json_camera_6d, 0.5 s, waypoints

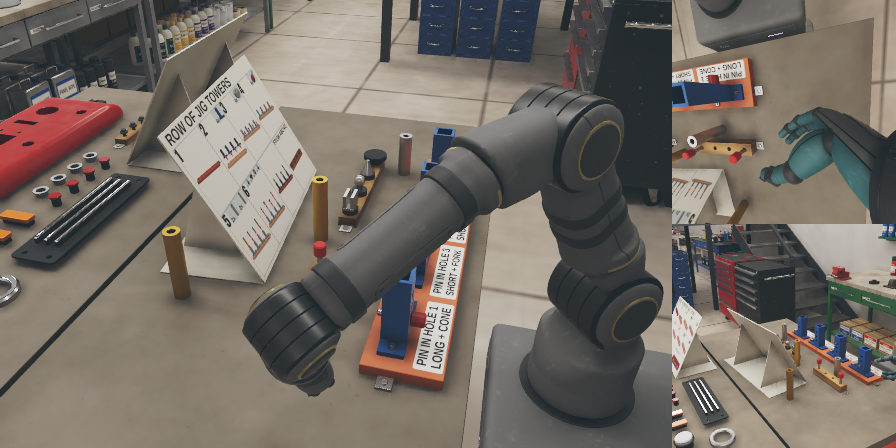R -40 137 697, -25 -22 94, 30 91 30, 47, tips 13 9 105, 18 69 105, 3 69 105. Base. Camera 1521, 0 -84 -54
{"arm": {"position": [-0.040, 0.137, 0.697], "rotation": [0.919, -0.360, 0.163, 0.302, 0.906, 0.296], "gripper": 0.047, "thumb": [0.013, 0.009, 0.105], "index": [0.018, 0.069, 0.105], "middle": [0.003, 0.069, 0.105]}, "base": [0.000, 0.000, 0.000]}

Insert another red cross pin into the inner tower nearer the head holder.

{"arm": {"position": [-0.050, 0.119, 0.749], "rotation": [0.993, 0.105, -0.053, -0.112, 0.984, -0.137], "gripper": 0.047, "thumb": [0.012, 0.009, 0.105], "index": [0.018, 0.069, 0.105], "middle": [0.003, 0.069, 0.105]}, "base": [0.000, 0.000, 0.000]}
